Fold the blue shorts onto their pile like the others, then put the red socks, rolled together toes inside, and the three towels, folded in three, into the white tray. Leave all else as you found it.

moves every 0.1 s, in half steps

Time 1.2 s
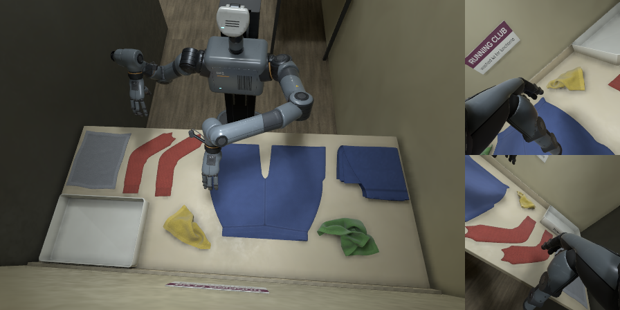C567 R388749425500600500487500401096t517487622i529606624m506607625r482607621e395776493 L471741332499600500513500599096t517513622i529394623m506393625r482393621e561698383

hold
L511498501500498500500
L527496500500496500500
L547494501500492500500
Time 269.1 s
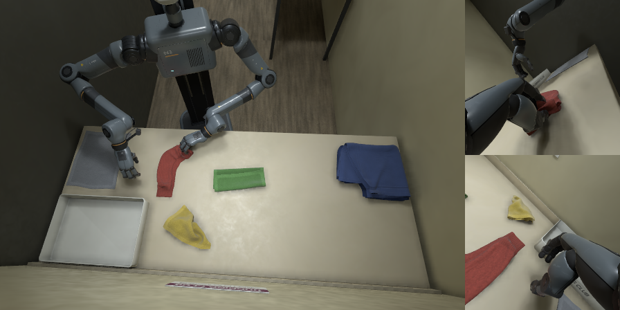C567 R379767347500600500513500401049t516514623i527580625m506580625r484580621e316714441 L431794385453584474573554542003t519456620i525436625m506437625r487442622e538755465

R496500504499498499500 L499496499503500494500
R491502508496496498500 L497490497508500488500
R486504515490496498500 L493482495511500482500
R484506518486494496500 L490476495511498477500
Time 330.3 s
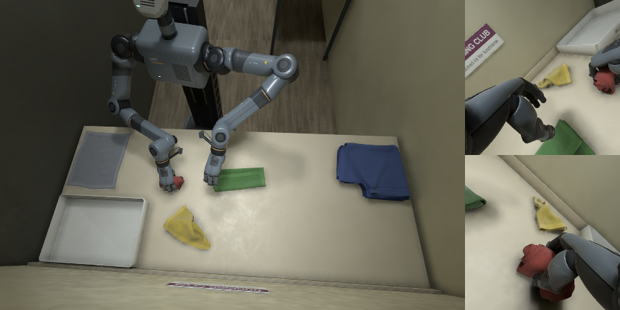C567 R418794337500600499508499400027t517526624i526569625m506569625r486564621e352754426 L471760336497600492530508595049t517486623i527420624m506420625r484420621e548685416

R500488500
R497474500
R496460498500502500500
R496450498e491484487
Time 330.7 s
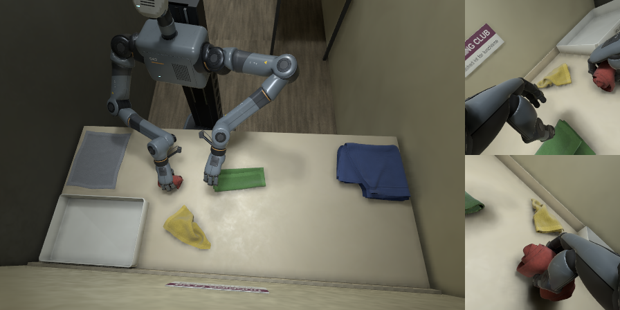C567 R418789337500600499508499400027t517526624i526569625m506569625r486564621e352753426 L471760336497600492530508595049t517486623i527420624m506420625r484420621e548685416

R492446497500502500500
R486446496
R478452496500502500500
R469456493
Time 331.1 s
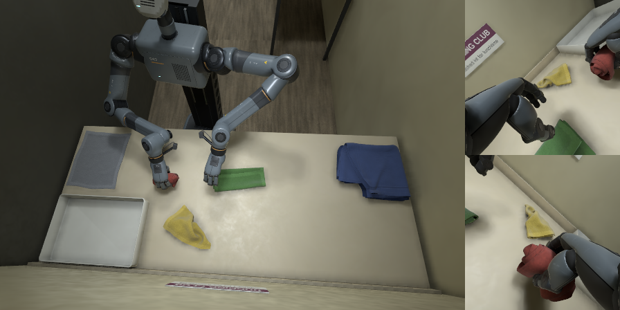C567 R415778336500600499506499400027t517526624i526569625m506569625r486564621e349750423 L471760336497600492530508595049t517486623i527420624m506420625r484420621e548685416

R464458492499502499500
R461464492
R466474493
R476482495
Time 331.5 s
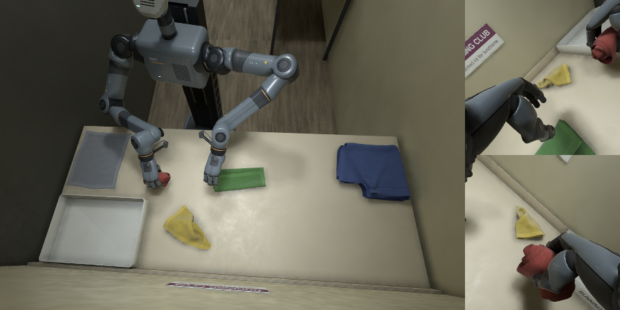C567 R408771335501600498505498400027t517526624i526569625m506569625r486564621e345748424 L471760336497600492530508595049t517486623i527420624m506420625r484420621e548685416

R487490498499502501500
hold
hold
hold
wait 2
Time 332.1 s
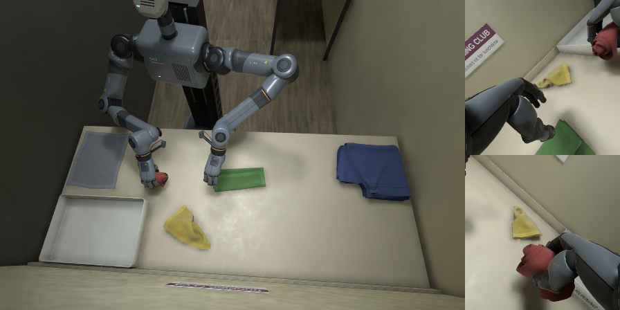C567 R405769334500600498504498400027t517526624i526569625m506569625r486564621e344748424 L471760336497600492530508595049t517486623i527420624m506420625r484420621e548685416

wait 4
B501500500
B503500500
B505500500
B506500500
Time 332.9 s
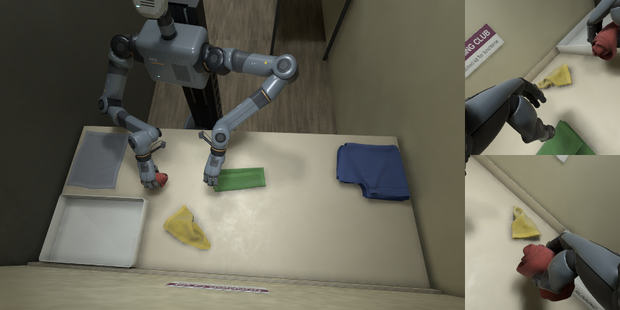C567 R405769333500600498504498400027t517526624i526569625m506569625r486564621e344748423 L471760335497600492530508595049t517486623i527420624m506420625r484420621e548685415

B507500500
B508500500
B509500500
B510500500
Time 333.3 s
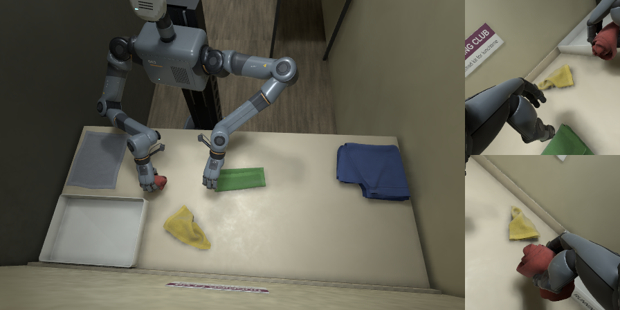C567 R404769330500600498504498400027t517526624i526569625m506569625r486564621e343748419 L470760332497600492530508595049t517486623i527420624m506420625r484420621e547685411

B511500500
B510500500
B510500500
B509500500
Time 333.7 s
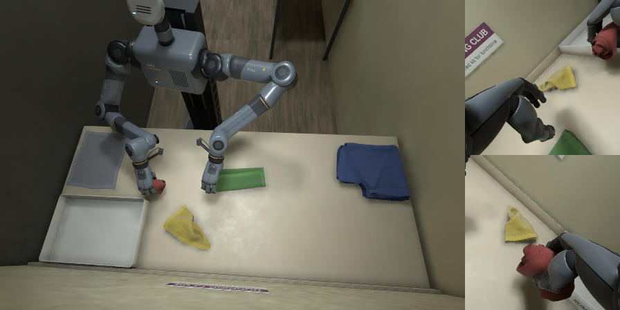C567 R403769325500600498504498400027t517526624i526569625m506569625r486564621e342748415 L469760327497600492530508595049t517486623i527420624m506420625r484420621e546685407

B509500500
B508500500
B506500500
B505500500
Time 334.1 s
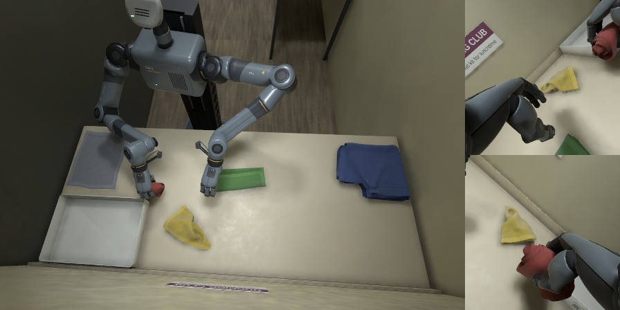C567 R402769322500600498504498400027t517526624i526569625m506569625r486564621e341748412 L468760324497600492530508595049t517486623i527420624m506420625r484420621e545685404

B504500500
hold
hold
hold
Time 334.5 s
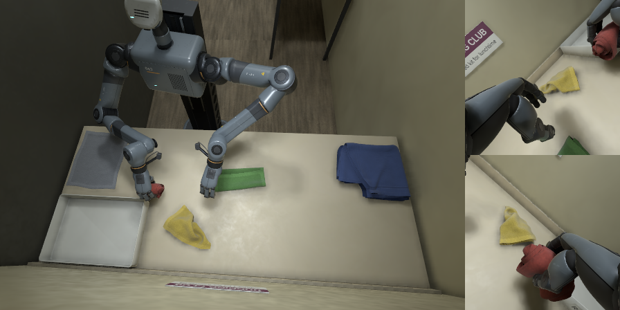C567 R402769321500600498504498400027t517526624i526569625m506569625r486564621e341748411 L468760323497600492530508595049t517486623i527420624m506420625r484420621e545685402

R486498496
R469496490
R451496485500502500500
R441494483
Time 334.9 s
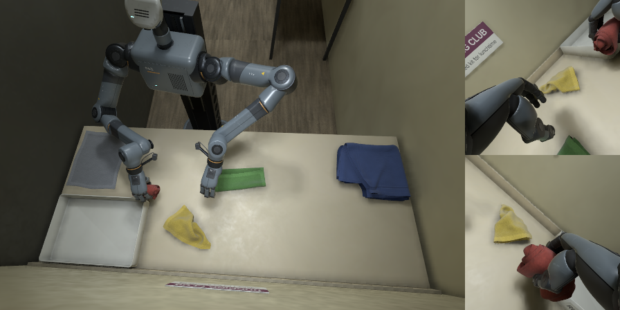C567 R396769319500600498504498400027t517526624i526569625m506569625r486564621e339747412 L468760323497600492530508595049t517486623i527420624m506420625r484420621e545685403

R437494481499502501500
R434494481
R434494481500502500500
R434496481499502499500
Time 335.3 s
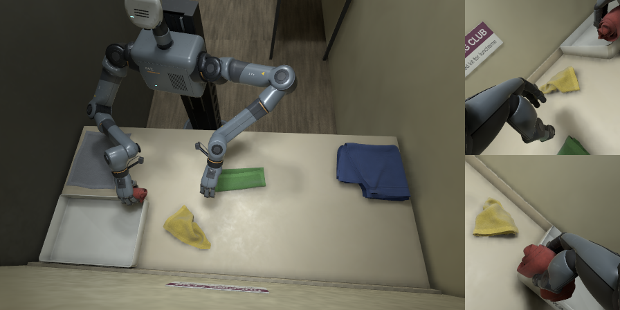C567 R382767315500600498503498400027t517526624i526569625m506569625r486564621e333745414 L468760323497600492530508595049t517486623i527420624m506420625r484420621e545685403

R434496481
R434496481499504501500
R436496482
R433498482
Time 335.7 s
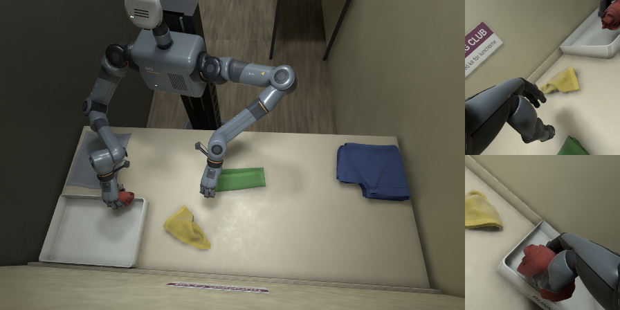C567 R368767311500600497501497400027t517526624i526569625m506569625r486564621e329743416 L468760323497600492530508595049t517486623i527420624m506420625r484420621e545685403

R434500484500502500500e477482507
R436498482
R434498484499502501500
R433500485
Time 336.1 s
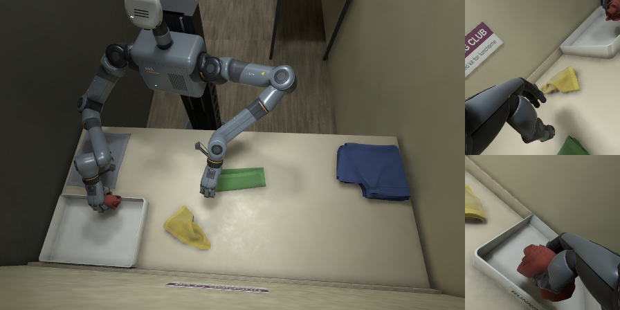C567 R353767308500600497499497400027t517526624i526569625m506569625r486564621e325739418 L468760323497600492530508595049t517486623i527420624m506420625r484420621e545685403

R433500485497502500500
R434500484
R434502487500502500500
R434500487
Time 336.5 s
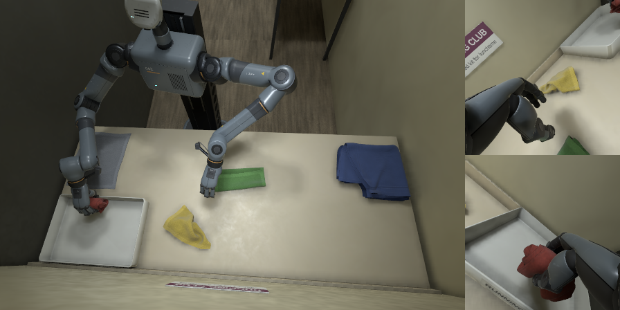C567 R338767305500600496498496400027t517526624i526569625m506569625r486564621e322737419 L468760323497600492530508595049t517486623i527420624m506420625r484420621e545685403

R434500487499502501500
R433502485
R434504487
R433504488500502500500
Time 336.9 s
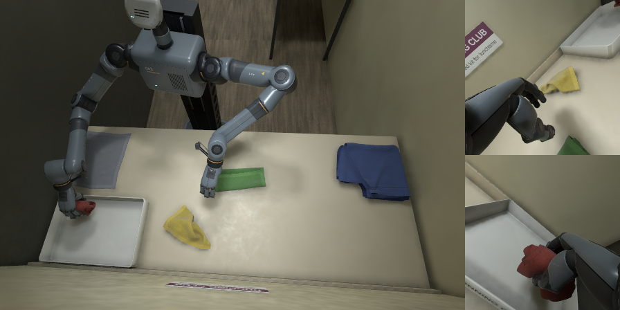C567 R325767302500600496498496400027t517526624i526569625m506569625r486564621e321734418 L468760323497600492530508595049t517486623i527420624m506420625r484420621e545685403

R434504487497502500500
R436506485497502500500
R438514485
R444526486499502501500
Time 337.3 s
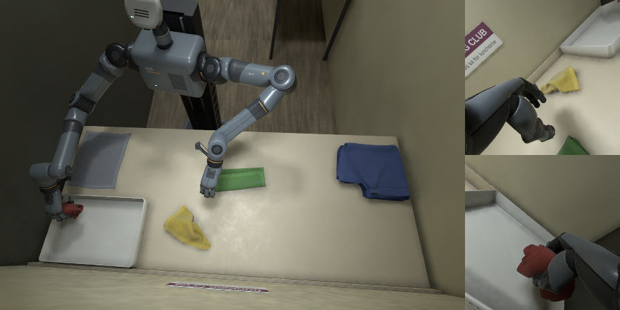C567 R311769300500600495496495400027t517526624i526569625m506569625r486564621e322731414 L468760323497600492530508595049t517486623i527420624m506420625r484420621e545685403

R458544489
R474556492
R486564496500500500500
R496564498503500500500
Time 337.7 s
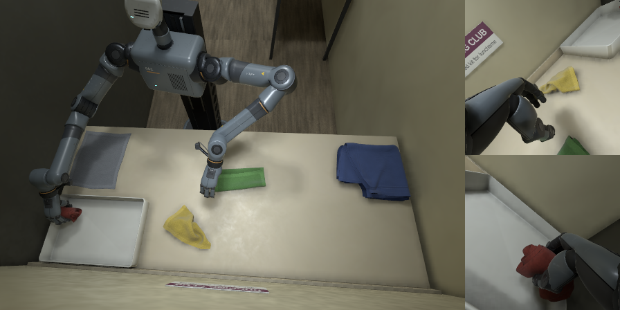C567 R303781298500600495496495400027t517526624i526569625m506569625r486564621e325731411 L468760323497600492530508595049t517486623i527420624m506420625r484420621e545685403

R499554499
R501536499
R500520500
hold
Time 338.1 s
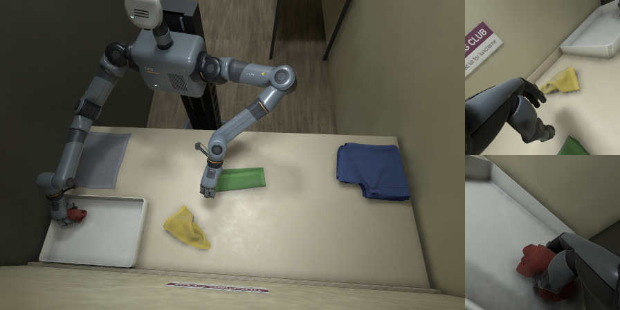C567 R303790298500600496496496400027t517526624i526569625m506569625r486564621e329733408 L468760323497600492530508595049t517486623i527420624m506420625r484420621e545685403

hold
hold
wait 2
R500502500
R500504500
